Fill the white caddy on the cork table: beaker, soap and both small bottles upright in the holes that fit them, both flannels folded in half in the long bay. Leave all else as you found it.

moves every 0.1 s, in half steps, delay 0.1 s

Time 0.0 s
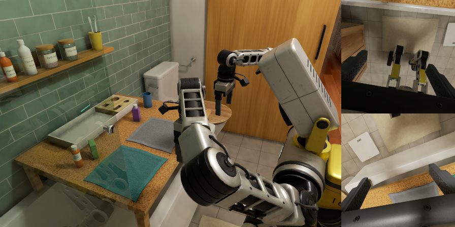C529 R552619464500600500445500416110e618576491 L511620395500600500555500584110e516578324

hold
R500496500 L500496500
R500482500e500482500 L500482500e500482500
R500466500e500464500 L500466500e500464500
R500454500e500456500 L500454500e500456500
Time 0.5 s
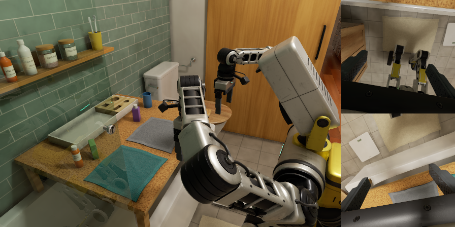C529 R552616464500600500445500416110e618575491 L511617395500600500555500584110e516576325

R500448500e499456497 L500448500e502456501
R500452500e499458497 L500452500e502458501
R500458500e500460500 L500460500e500460500
R500462500e500460500 L500462500e500460500
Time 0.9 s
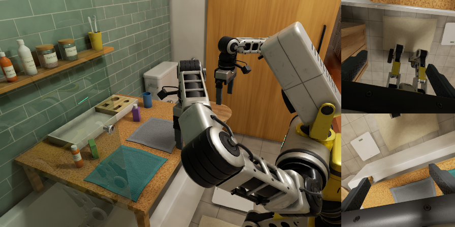C529 R552606464500600500445500416110e618565490 L511606395500600500555500584110e516567325

R500462500e500460500 L500462500e500460500
R500466500e501462503 L500466500e498462499
R500478500e500468504 L500478500e497468498
hold
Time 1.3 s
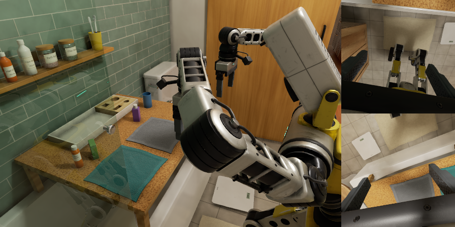C529 R552598464500600500445500416110e618557491 L511598395500600500555500584110e516558325

hold
hold
hold
hold
R504502505498508499500 L511500493
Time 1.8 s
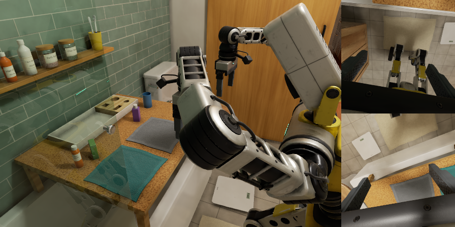C529 R552598464500600500445500416110e618555491 L511598395500600500555500584110e516556324

R510506511496518500500 L525500485
R521510519494534499500 L548498470
R529514526489550498500 L565498457e518500457
R536516530488564497500 L572498452e522500455
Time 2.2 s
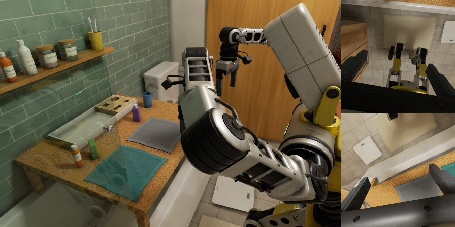C529 R555599467500600497434498425110e621556493 L517598392500600500555500584110e517557321

R537518536486570496497 L571498454e521500459
R538520538486572496500 L552500466
R540520539486572496500e561526515 L533500480
R538520538486572496500e561540519 L515500490
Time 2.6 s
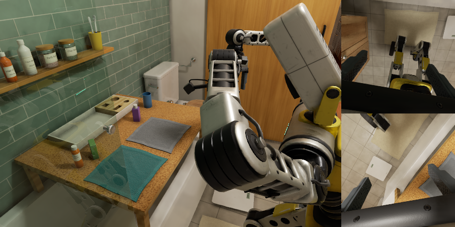C529 R563603474498599487406494467107e633561497 L531598382499600500555500584110e521557312

R538520538486572496500e557550522
R537520540486572496500e554558522
R536520537485572498497e555560516
R535520539487572499500e556566512
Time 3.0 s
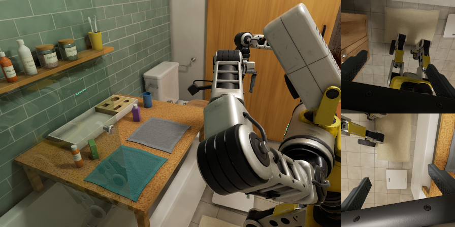C529 R571608483491597479402496522107e646571502 L533598381500600500555500584110e521557311

R536520542489572503500e557570506
R535520544493572508500
R534518545496572511500
R534518545496572514500
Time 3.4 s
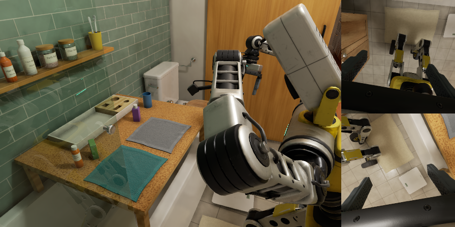C529 R579612492476595479428497570104e659587503 L533598381500600500555500584110e521557311

R533518547496572514496
R535520548497572512500
R535520548499572513500
R536518549498572515500
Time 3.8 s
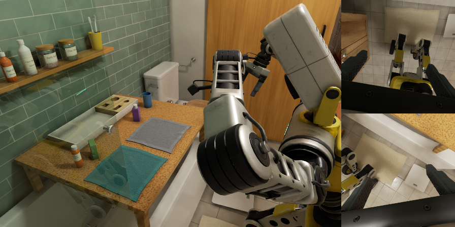C529 R586616502459591495476494597100e670604499 L533598381500600500555500584110e521557311

R539518548496572514500
R539520548496572514500
R541520549497572512497
R542518550503572511500
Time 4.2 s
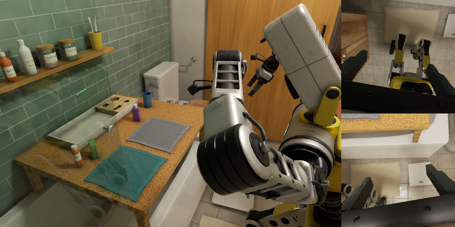C529 R594620513452586518530497595100e677618493 L533598381500600500555500584110e521557311

R544518551507572508500
R545518550510572506500
R547520551514572504500e510508487
R550518550515572502500e503502495
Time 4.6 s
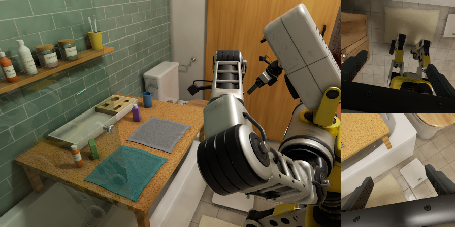C529 R603624522461582542571498570097e681623488 L533598381500600500555500584110e521557311

R551518548515572502497e502492501
R552518546515572502500e500478507
R553518545515572502500e499464513
R553516545515572502500e496454519
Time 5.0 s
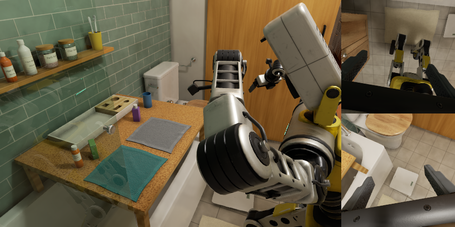C529 R615629534494574567599494516094e682621487 L533598381500600500555500584110e521557311

R550516541514572504500e486456524
R547516534514566504500e484460523
R541514529512558503500
R529510522508542502500
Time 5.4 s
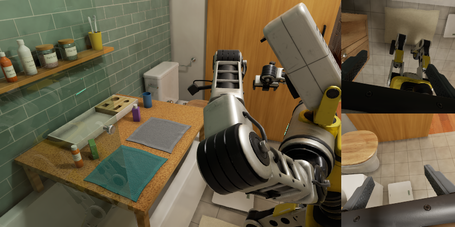C529 R626633543529567568593497464094e679612492 L533598381500600500555500584110e521557311

R518506513504524500500
R509502505503512499500
hold
hold
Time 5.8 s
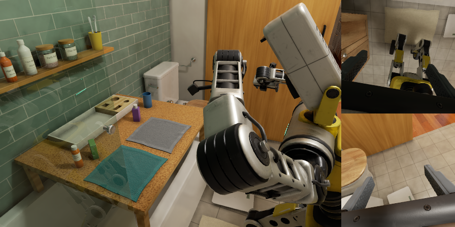C529 R631634546543564563583500444094e677609495 L533598381500600500555500584110e521557311

hold
B500500497
B500500488
B500500476
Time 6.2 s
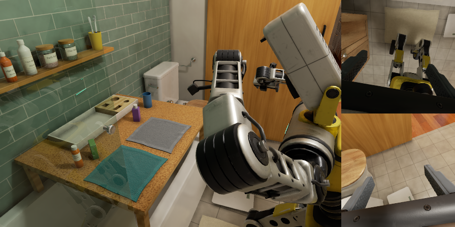C529 R632634546544564563582500443094e677609495 L533598382500600500555500583110e521557312

R502502501 L502500501 B500500464
R503500499 B500500452
R503500499 B500500442
B500500435
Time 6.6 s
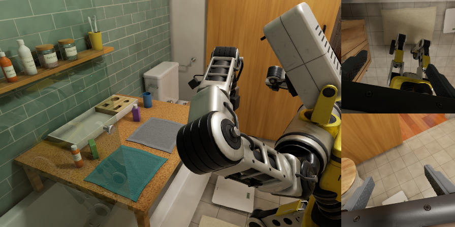C529 R652634542551564557575500434094e688609487 L534598391500600500565500576110e514557321

L501500503 B500500430
B500500426
R503500499 B500500424
B500500425
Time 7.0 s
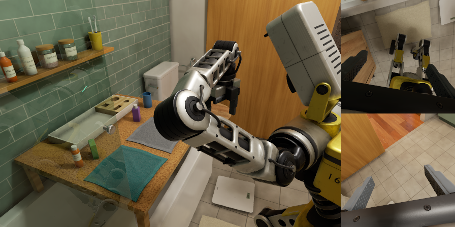C529 R686634530562564545559500419094e709609468 L537598408500600500580500560110e504557343

R500500500 B500500428
B500500434
B500500442
L498500499 B500500451
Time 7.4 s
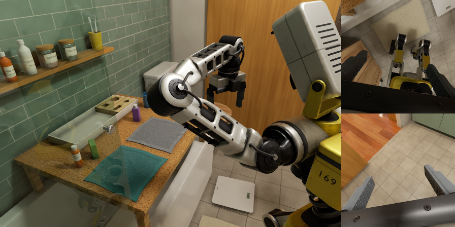C529 R713634513569564532542500409094e725609445 L544598422500600500590500544110e498556368

R497500501 B500500461
B500500473
R499500502500500500500 B500500486
R499500502 L499500497 B503500496
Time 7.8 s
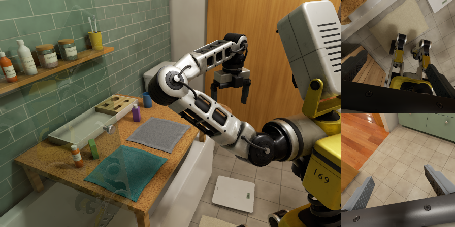C529 R728634499573564523530500405094e732609431 L549598430500600500595500532110e497557382

B510500500
B522500501
B534500500
B544500500
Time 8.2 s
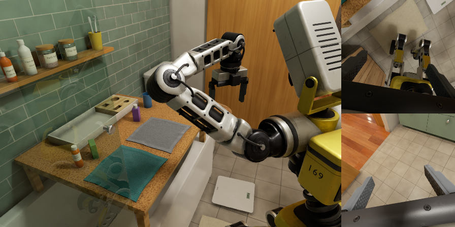C529 R726634505573564523530500405094e731609434 L547598435500600500595500532110e495557387

B552500499
B558500499
R499500502 B563500499
B565500500
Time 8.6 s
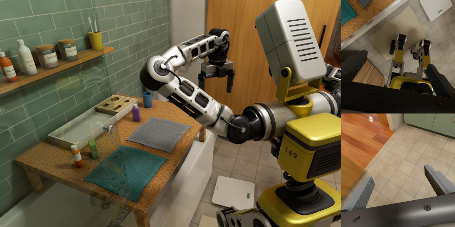C529 R719634527573564523530500405094e724609455 L540598458500600500595500532110e488557407

B565500500
B563500500
B559500500
B553500500
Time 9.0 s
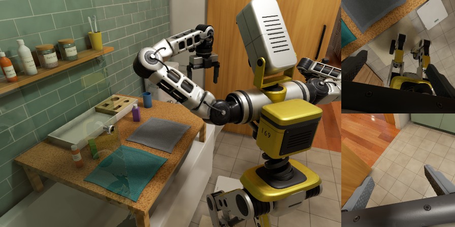C529 R710634554573564523530500405094e715609482 L531598485500600500595500532110e479557434

B545500499
B536500499
B525500500
B514500500
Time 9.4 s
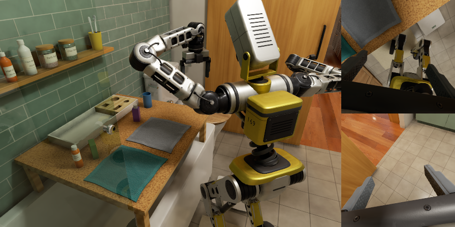C529 R704634572573564523530500405094e708609501 L525598503500600500595500532110e473557454

B504500501
B499500506
B499500512
B500500519
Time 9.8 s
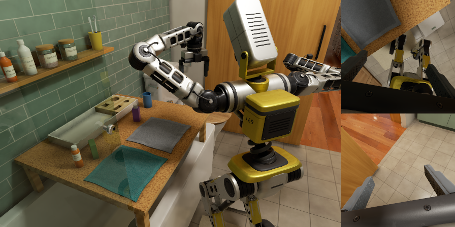C529 R703634574573564523530500405094e707609505 L524598504500600500595500532110e472557457

L499500502 B501500525
R497500501 B501500532
B500500538
B500500544
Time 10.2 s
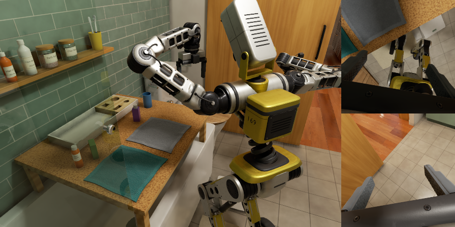C529 R692634584571564530539500408094e703609514 L520598499500600500591500541110e472557448

R500500500 B500500549
B500500555
L498500499 B500500560
B500500564
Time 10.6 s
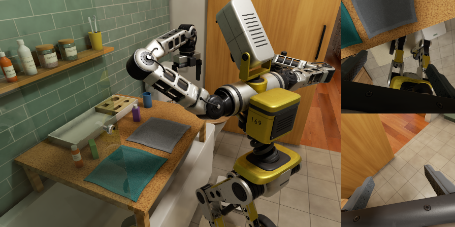C529 R670634599565564540553500415094e693609531 L514598488500600500584500554110e474557431

B500500568
R499500502 B500500572
B500500576
R498500499500498500500 B500500578
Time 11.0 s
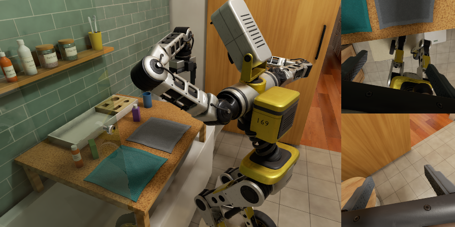C529 R638634614555564553569500428094e676609551 L509598472500600500571500571110e482557409

B500500580
B500500582
B500500584
B500500584
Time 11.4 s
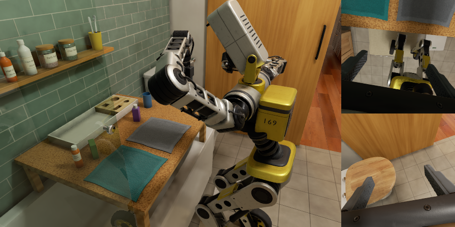C529 R598634622540564565585500448094e650609570 L508598452500600500551500586110e497557385

B500500584
B500500584
B500500583
B500500581
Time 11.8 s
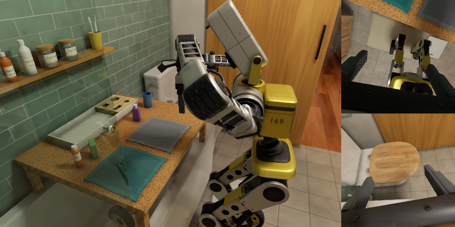C529 R556634619522564573596500471094e619609583 L512598432500600500527500596110e518557364

B500500579
B500500577
B500500574
B500500570
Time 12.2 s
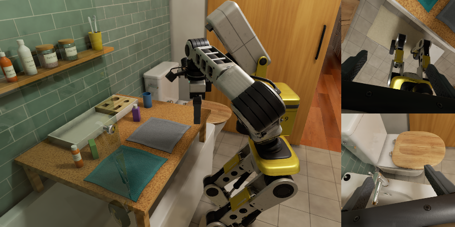C529 R518634607504564577600500495094e588609587 L520598415500600500504500600110e543557351

B500500566
B500500562
B500500557
B500500552
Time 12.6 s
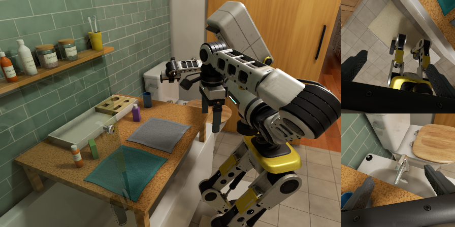C529 R490634591489564576599500515094e561609584 L529598403500600500484500599110e565557344

R501500503 B500500546
B500500541
B500500535
B500500528
